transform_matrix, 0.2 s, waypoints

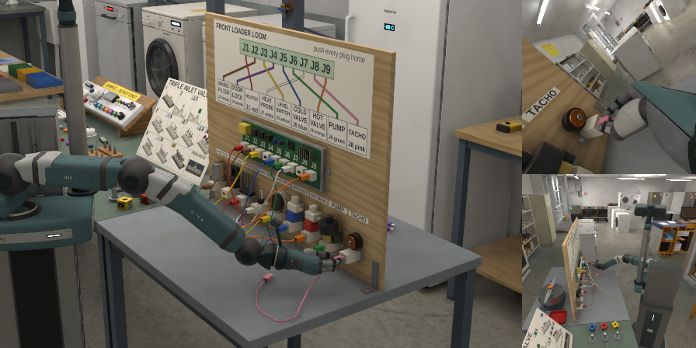R 269 840 81, -36 92 -12, 93 34 -12, 3, tips 13 33 124, 16 59 126, 6 45 63. Base. Camera 2136 323 995, -93 16 -33, 17 99 -1
matrix: 0.072 0.931 -0.359 0.269 0.160 0.345 0.925 0.840 0.985 -0.124 -0.124 0.081; gripper: 0.003; thumb: 0.013 0.033 0.124; index: 0.016 0.059 0.126; middle: 0.006 0.045 0.063
base: 0.000 0.000 0.000

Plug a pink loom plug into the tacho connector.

matrix: 0.069 0.930 -0.362 0.269 0.161 0.347 0.924 0.839 0.984 -0.122 -0.126 0.077; gripper: 0.000; thumb: 0.018 0.061 0.113; index: 0.022 0.029 0.112
base: 0.000 0.000 0.001
